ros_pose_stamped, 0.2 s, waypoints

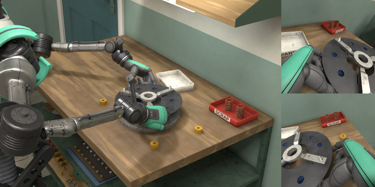R 424 -359 57, 28 66 -69, 90 -44 -6, 57, tips 10 -2 124, 12 95 125, 7 44 70, -10 41 62, -21 40 57. L 517 -167 49, -35 -68 -65, -90 43 4, 60, tips 12 4 124, 12 -98 125, 6 -44 71, -10 -41 63, -22 -39 57. Base. Camera -248 -1308 796, 48 73 -48, 83 -55 0
right_pose: {position: {x: 0.4237, y: -0.3592, z: 0.0574}, orientation: {x: -0.786, y: -0.477, z: -0.319, w: 0.229}}
right_gripper: {position: 0.0569}
right_thumb: {thumb_x: 0.0102, thumb_y: -0.0025, thumb_z: 0.1238}
right_index: {index_x: 0.0124, index_y: 0.0949, index_z: 0.1246}
right_middle: {middle_x: 0.0065, middle_y: 0.0439, middle_z: 0.0699}
right_ring: {ring_x: -0.0098, ring_y: 0.0406, ring_z: 0.0622}
right_little: {little_x: -0.0210, little_y: 0.0398, little_z: 0.0565}
left_pose: {position: {x: 0.5174, y: -0.1674, z: 0.0487}, orientation: {x: 0.492, y: -0.763, z: 0.207, w: 0.365}}
left_gripper: {position: 0.0599}
left_thumb: {thumb_x: 0.0117, thumb_y: 0.0041, thumb_z: 0.1242}
left_index: {index_x: 0.0116, index_y: -0.0981, index_z: 0.1251}
left_middle: {middle_x: 0.0062, middle_y: -0.0436, middle_z: 0.0708}
left_ring: {ring_x: -0.0097, ring_y: -0.0409, ring_z: 0.0631}
left_little: {little_x: -0.0215, little_y: -0.0394, little_z: 0.0570}
base: {forward: 0.0000, left: 0.0000, turn_left: 0.000}

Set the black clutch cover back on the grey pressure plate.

right_pose: {position: {x: 0.4240, y: -0.3551, z: 0.0583}, orientation: {x: -0.782, y: -0.481, z: -0.323, w: 0.228}}
right_gripper: {position: 0.0420}
right_thumb: {thumb_x: 0.0152, thumb_y: 0.0010, thumb_z: 0.1248}
right_index: {index_x: 0.0154, index_y: 0.0914, index_z: 0.1256}
right_middle: {middle_x: 0.0065, middle_y: 0.0438, middle_z: 0.0688}
right_ring: {ring_x: -0.0098, ring_y: 0.0415, ring_z: 0.0609}
right_little: {little_x: -0.0209, little_y: 0.0404, little_z: 0.0555}
left_pose: {position: {x: 0.5147, y: -0.1716, z: 0.0528}, orientation: {x: 0.488, y: -0.766, z: 0.212, w: 0.361}}
left_gripper: {position: 0.0569}
left_thumb: {thumb_x: 0.0148, thumb_y: 0.0028, thumb_z: 0.1251}
left_index: {index_x: 0.0150, index_y: -0.0960, index_z: 0.1261}
left_middle: {middle_x: 0.0062, middle_y: -0.0436, middle_z: 0.0718}
left_ring: {ring_x: -0.0097, ring_y: -0.0410, ring_z: 0.0638}
left_little: {little_x: -0.0214, little_y: -0.0394, little_z: 0.0576}
